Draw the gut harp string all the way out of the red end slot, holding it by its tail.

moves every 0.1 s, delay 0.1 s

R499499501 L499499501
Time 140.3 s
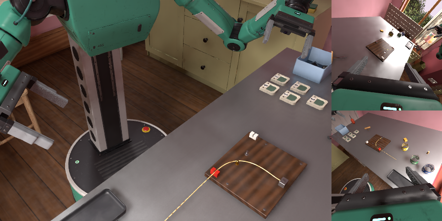C540 R448601361576565501503499400110e356634396 L586611450463545418408473527110e577652553

R502501501499499501500
R506503501498498502500
R515508500496497503500
R523514500494495505500
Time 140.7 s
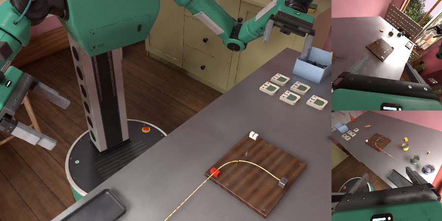C540 R451603361574567501505496400110e357634395 L586611450463545419408473527110e577652553

R531520499491492508500
R535524498490490510492
R537526498489490510500
R537526498489490510486
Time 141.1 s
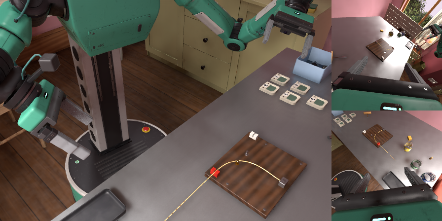C540 R465613360565576501520484403102e367633389 L586611450463545419408473526110e577652553

R536527498489490510500
R535527497488490510481
R533529497488489510500
R532529496488489510482
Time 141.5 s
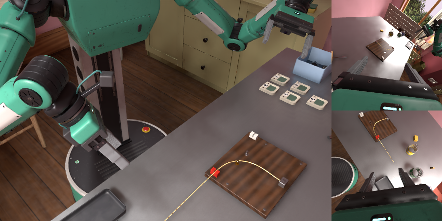C540 R482627358551586496540472413058e380632385 L586611450463545419408473526110e577652553

R531530495489490510500e532502495
R530531495489490510490e531503497
R527533495489490510500e528502498
R525534493488490510500e525502499
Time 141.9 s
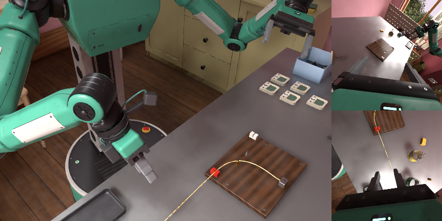C540 R495641356539591489557467425040e392633383 L586611450463545419408473526110e577652553

R521533493490491508500
R516529494492493506500
R510523496495496504500
R505515497497498503500
